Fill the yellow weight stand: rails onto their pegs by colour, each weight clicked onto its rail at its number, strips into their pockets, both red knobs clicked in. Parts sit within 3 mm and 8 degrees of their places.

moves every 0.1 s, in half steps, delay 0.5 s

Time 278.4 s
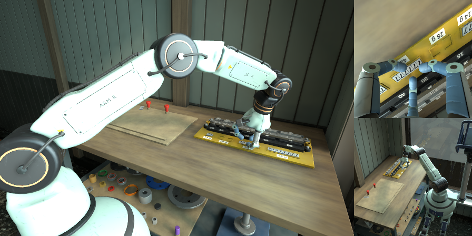C523 R569592420486596523503477597028t500477632i519511632m481511632e498510377

hold
hold
R500480500
R495456504t500494500i505503500m495503500
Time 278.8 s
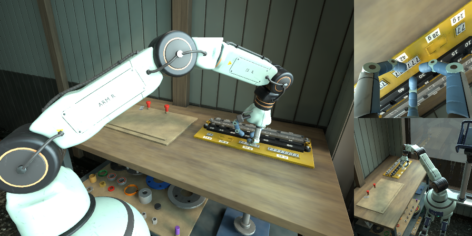C523 R569588420486596523503477597029t500477632i519511632m481511632e498509376

R481436514499496498500t500489504i515509509m485508509
R464430529498494497500t500486508
R438446548496492495500t500489508
R416470565496490495500
R406488575496488495500
R408498573496488495500
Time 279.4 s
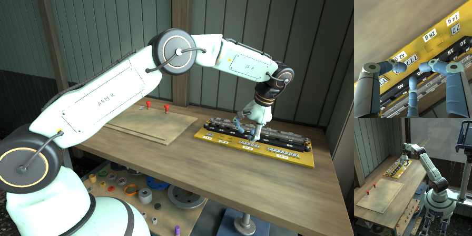C523 R568584420486596523503477597031t500476632i520512633m480512632e497507376

R406500572496488495500
R403500574495486496500
R405500573494488495500t500499500
R405500573495488494500
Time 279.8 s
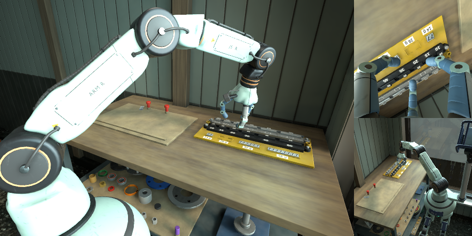C523 R555572430489597520496480598061t500462641i534520641m466519641e485496381

R406500572496488495500
R406500575495486496500
R406500575495486496500
R404500576495488496500
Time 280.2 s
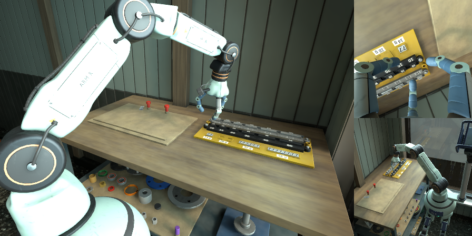C523 R537572444491598517487482598062t500461641i534520642m466519641e471490388

R405500573496488498500
R405502573496488498500
R408502573495488496500
R404500576495486496500
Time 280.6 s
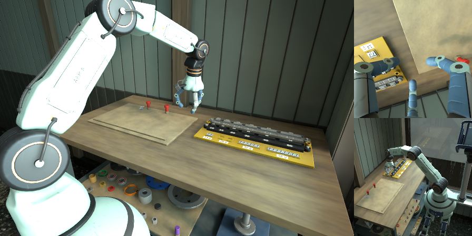C523 R513572462494599511476488596063t500460641i534520642m466519641e458488395

R408500573495488496500
R408502571496488498500
R414508566498488497500
R426516557498490497500
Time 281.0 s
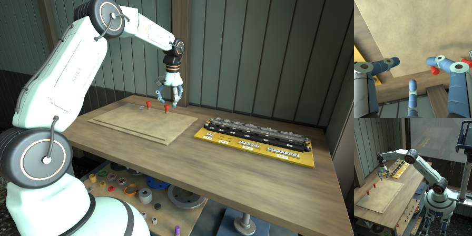C523 R492572478496600507467493594063t500460641i534520642m466519641e448490403

R450524540497494500500
R474528522498496501500
R490520510
hold
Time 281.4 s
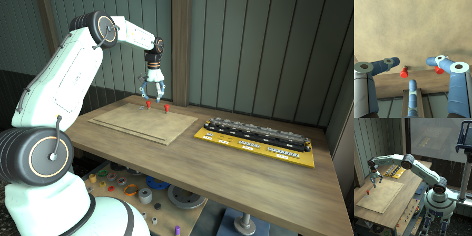C523 R471572494499600502457498590063t500460641i534520642m466519641e440498412

hold
hold
B504500500
B517500500
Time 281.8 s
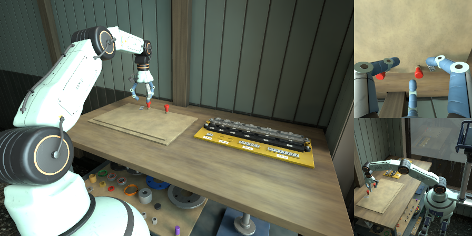C523 R459577503500600499452501588063t500460641i534520642m466519641e436507419

B531500501
B540500501
B538500501
B525500500
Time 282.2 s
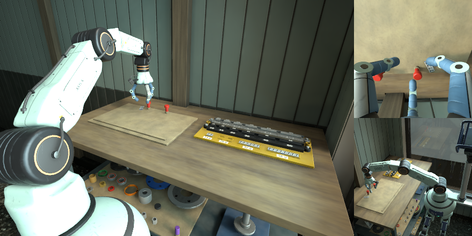C523 R458578503500600500452500588063t500460641i534520642m466519641e436507420

hold
hold
hold
hold
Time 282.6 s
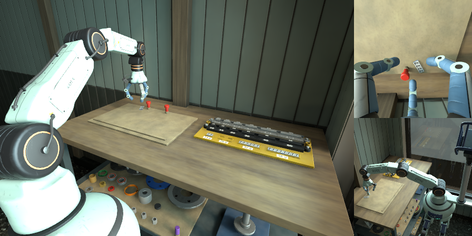C523 R450578507500600500452500588063t500460641i534520642m466519641e426507425

hold
hold
hold
R503510508
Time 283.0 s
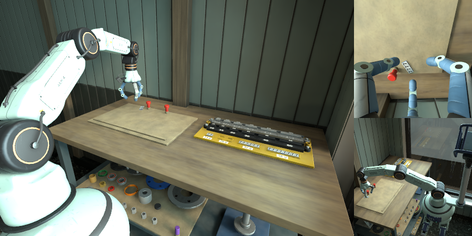C523 R442578512500600500452500588063t500460641i534520642m466519641e420507428

R509522516
R514532522
R516536525
R512532523
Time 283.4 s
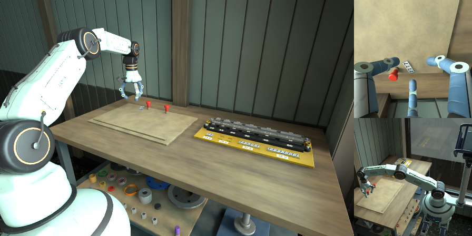C523 R442578511500600500452500588063t500460641i534520642m466519641e420507428

R510524517
R504514509
hold
hold
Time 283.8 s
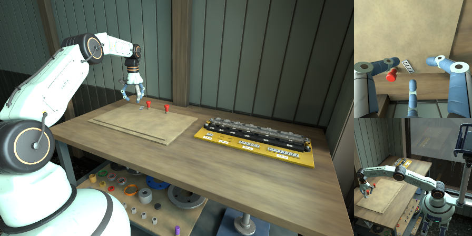C523 R444582514500600500452500588063t500460641i534520642m466519641e422513431

hold
hold
R500516500500504500500
R501530502
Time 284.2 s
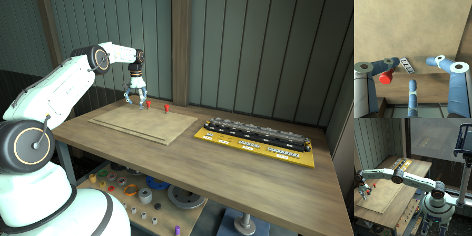C523 R446588518500600500452500588063t500460641i534520642m466519641e425521434

R501530502501502502500
R500522500
R500512500
hold
hold
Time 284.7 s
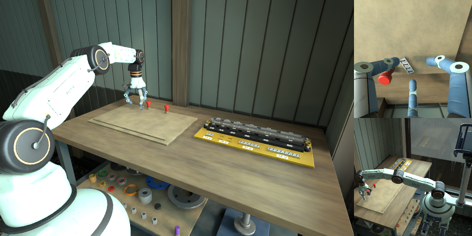C523 R446589518500600500453500588063t500460641i534520642m466519641e424521434

R500504500
R500506500t500502499i496498494m504498494
Rt500505494
Ri496498494m504498494
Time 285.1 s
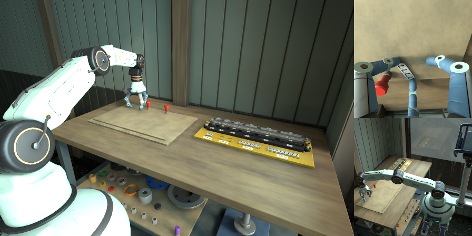C523 R446593518499600500454499589063t500460641i534520642m466519641e425522435

Ri496498496m503498496
Rt500502498i497498497
R500500500m501500500
Rt500502500m501499500
Rt500501503i497498499m504497498
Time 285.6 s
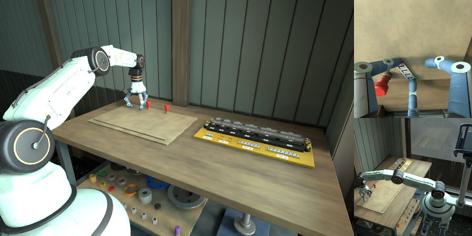C523 R446594518500600500454500589055t500464638i530518636m470517636e425522435

R497500500m505496498
R488500501t500503500i496497498m507495496
R478502501t500505497m506495497
R471502501
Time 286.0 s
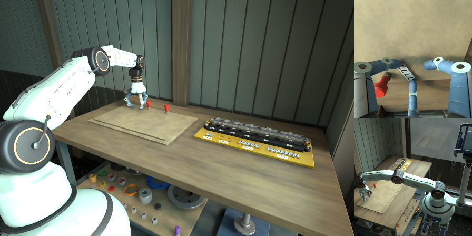C523 R446594519499600500454499589051t500465635i527516633m471517634e424522435

R471500501m503494498
R473500500
R473500500
R472500503t500505498i500501500
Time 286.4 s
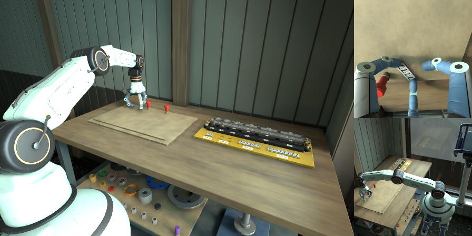C523 R445594519500600500454499589048t500464638i524514632m473518633e424522435

R475500503m502494498
R486498501t500504499i501501501m502495499
Rt500503499m502496499
R500498500t500501500i500499500m501499500
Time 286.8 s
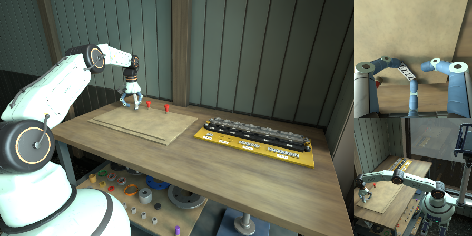C523 R438594519499600500454499589047t500464637i523513631m473518633e420520435

R500496500t500498501i500500499m500501501
R500486500t500496504i502501500m498502504
R500476500t500495505i506503504m496503506
R500472500t500497504i510506510m495502507
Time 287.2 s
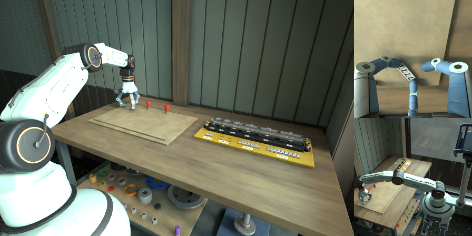C523 R434594519500600500454499589048t500463637i523514631m472518633e418519434

R500476500t500500501m496501504
R502486499t500502500
hold
hold
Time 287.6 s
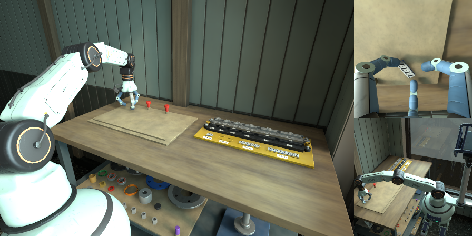C523 R434592519499600500454499589052t500461639i524514631m471519636e418519434

hold
hold
hold
R501490502500508500500
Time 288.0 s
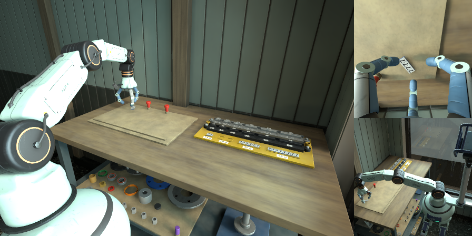C523 R434588519499600500454499589062t500460642i534519641m466520641e418517434

R501482502503520500500t500502498i495497493m505496493
R503488500504534499500t500509494i490494492m510493492
R504498502507546500500t500512492i490494493m510494493
R507506502508554501500t500509493i491495496m509495496
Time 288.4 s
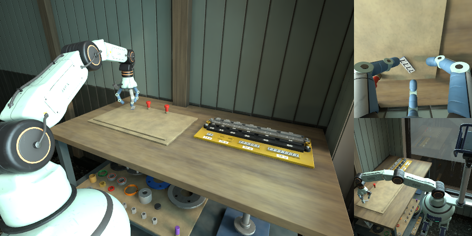C523 R434588519499600500454499589062t500461641i534519641m466520641e418517434

R507506502510560503500i494497499
R506506501509562506500t500502499
R506506501510564507500t500503500i498499500m502499500
R506506501510564507500t500497502
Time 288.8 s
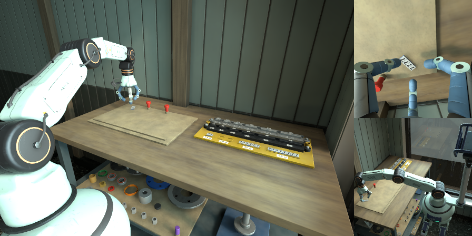C523 R435585519500600503472497596048t500466638i527516635m473516635e418516433

R506506501510562507500t500500499i496497498m505497499
R505506504510564510500t500503499i499500500m500499500
R505506504510562510500t500505498i498499499m502499499
R506504501509554508500t500504500i501501501m498501501
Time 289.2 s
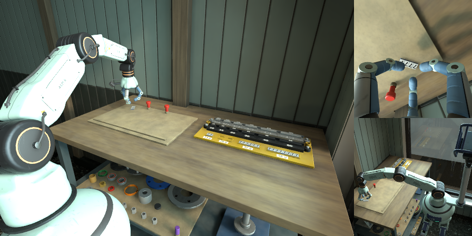C523 R436587520500600509511491599034t500473633i521512633m479512632e417511430

R504504499507548510500
R503504500506536508500
R502502503505524506500
R501500502502512503500i501500500
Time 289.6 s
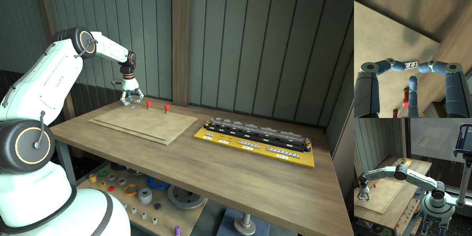C523 R437588521499599517557486581029t500474633i518510632m482510632e417507428

hold
R500500500
hold
hold
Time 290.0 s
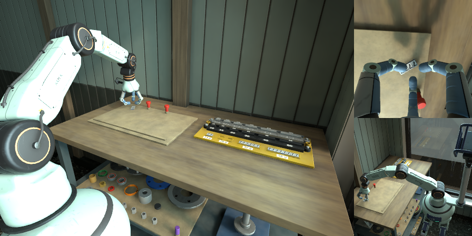C523 R438589521500597523584488552028t500478633i519511633m481511633e416504426

R502516499
R502532499
R500532500502500499500
R500524500
hold
R500504500
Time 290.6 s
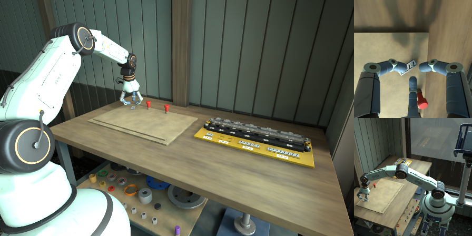C523 R438589521500597524586488550029t500478633i520511633m481511633e417504426

hold
hold
hold
R500502500t500505501i495498500m504497500
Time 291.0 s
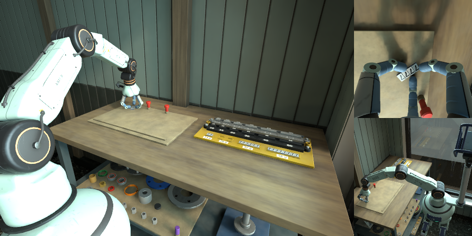C523 R438595521500597525586487549029t500478632i520511633m481511633e417505427

Rt500505500
Ri495498500m504497500
Rt500500499i499499499m501499499
R500500500t500501499i498498498m503498498
R500484500
R502462499t500502499
R516440488500496500500
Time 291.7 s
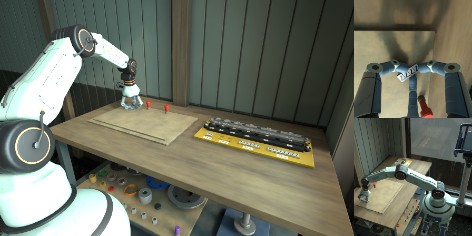C523 R438595521500597525586487549021t500481633i516510633m483510633e416505427

R533432473499490498500i499500500
R559450452499484498500
R577474436499478498500
R586490429500476497500
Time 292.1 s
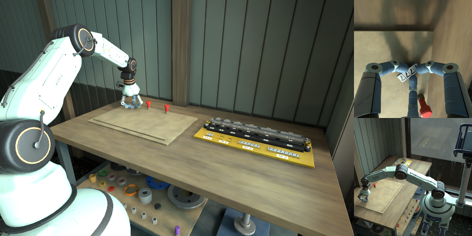C523 R438593521500597524586487550019t500481632i514508631m484510632e416505427

R590496423500476497500
R589500425499476498500
R589500425499474498500
R589500425500474497500
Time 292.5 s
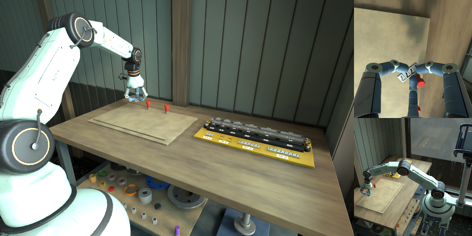C523 R448581513499597524581487557019t500481632i513508631m484510632e419497421

R587500426500476497500
R589500425499476496500
R588500427500474497500
R588500427500474497500m501496499
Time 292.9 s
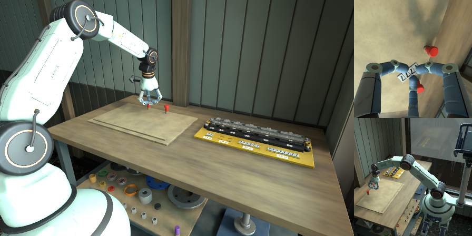C523 R468580497496597524568485571019t500481632i513508631m484510632e427490413

R589500425500476497500
R587500426502476496500
R588500427502474496500
R590500426500474497500
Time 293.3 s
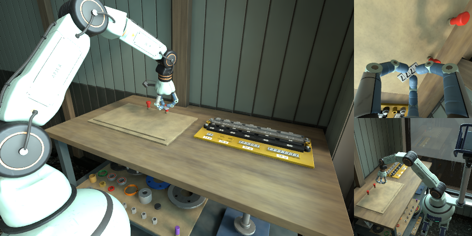C523 R488580481493597524553483583019t500481632i513508631m484510632e437487407

R588500427500476497500
R587500426502476496500
R589502425503476498500
R590502426503476498500
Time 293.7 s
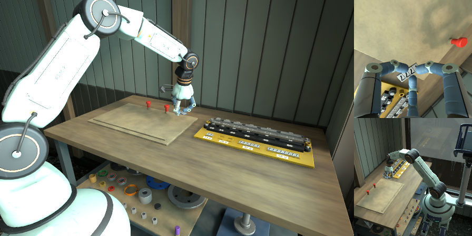C523 R508580464491597524536480591019t500481632i513508631m483509633e448488401

R588506427502476496500
R574522438502480496500
R557538453503484498500
R536544471502490499500
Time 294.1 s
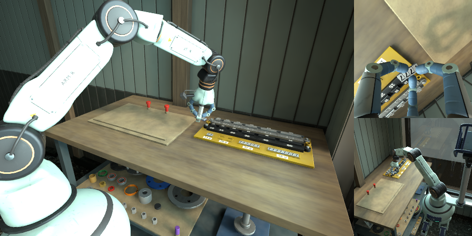C523 R525580450488596523519479596019t500481632i513508631m483509633e461492394

R515540487
R503522498
R500508500
hold
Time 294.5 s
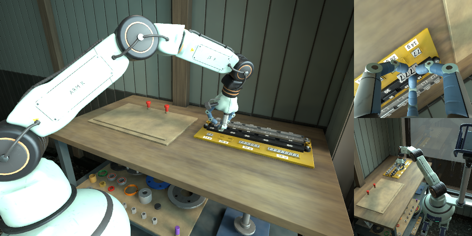C523 R543582435486596523502477597019t500481632i513508631m483509633e475501388

hold
Rm503498498
hold
hold
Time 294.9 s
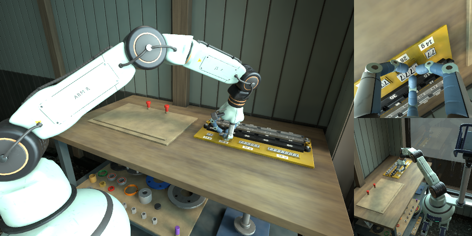C523 R548590431485596523497476597019t500481632i513508631m483509633e480507386

R501506502501500502500
R503514500
R502516499
R500512500
R498508501
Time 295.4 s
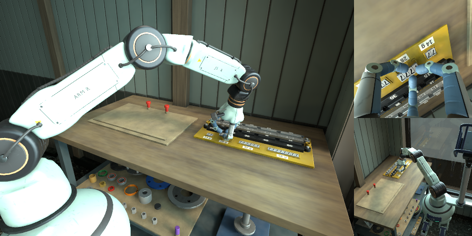C523 R548590431485596523497476597019t500481632i513508631m484509633e480507386

hold
R500500500
hold
hold
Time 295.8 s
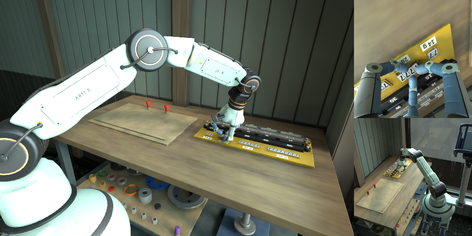C523 R549593431485596524498476597019t500481632i513508631m484509633e481508386

Rm502498499
Rt500501500m501499500
Rt500499500i501501500m499501500
Rt500496500i503502500m497502500
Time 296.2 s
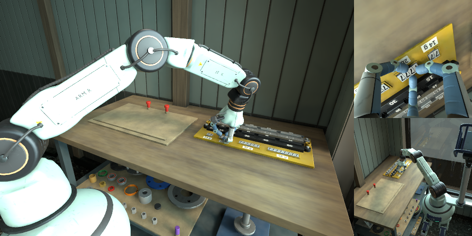C523 R549594431485596524498476597019t500481632i513508631m484509633e481508386

Ri504502500m496502500
Ri505502501m497501500
Rm498501500
hold
R500498500i501501500
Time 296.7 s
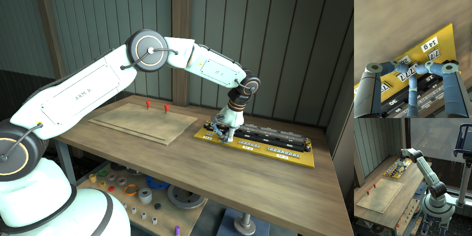C523 R549594431485596524498476597019t500481633i513508631m484509633e481508386

R500490500
R500480500
R500474500i501500501
R500476500
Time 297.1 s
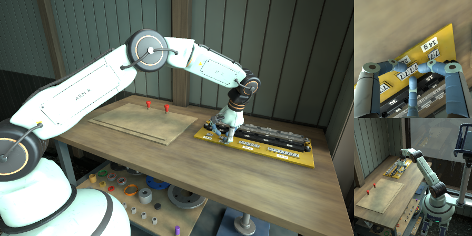C523 R549594431485596524498476597027t500477632i517510631m481511633e481508386

Ri501500501
R500496500501500502500
hold
hold
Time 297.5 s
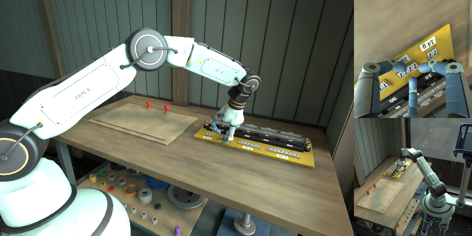C523 R549591431485596524498476597029t500477632i518511632m480512633e480507386

hold
R500482500
R496462505500496497500t500496500i504503500m496502500
R478452521501488494500
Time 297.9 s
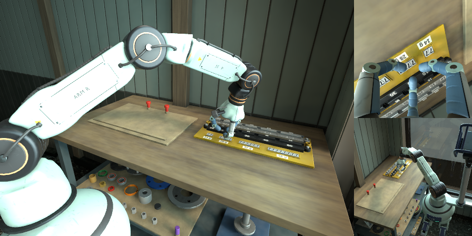C523 R549588431484596524498475597029t500477632i519511633m480512633e480507386

R457452542501480492500
R436466562502470489500m499501500
R421484575502462486500
R417496579501460484500
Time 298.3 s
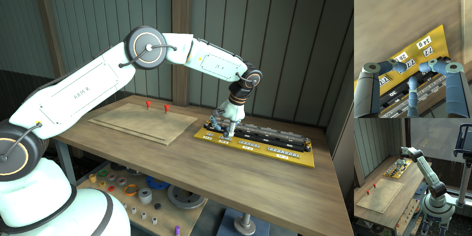C523 R549587431484596524498475597029t500477632i519511633m480512633e480506386

R418498578501460484500
R418500581502460486500
R418500581500458487500
R419500579499458486500
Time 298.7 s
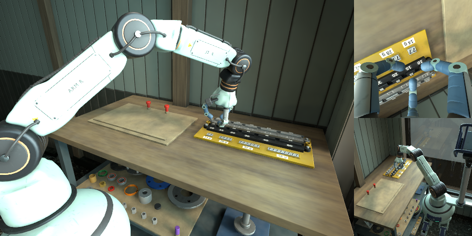C523 R540577439487596523482475595037t500473632i523513633m477513633e471498389

R419500579499460486500
R417500579499460486500
R420500577499460488500
R419500579499460488500
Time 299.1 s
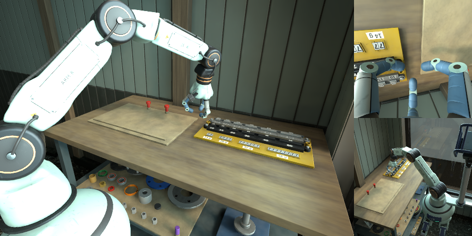C523 R522577457492597521451478584038t500473632i523514633m477514633e457492397

R418500581498460487500
R419500579498460487500
R419500579496458488500
R419500579496460488500
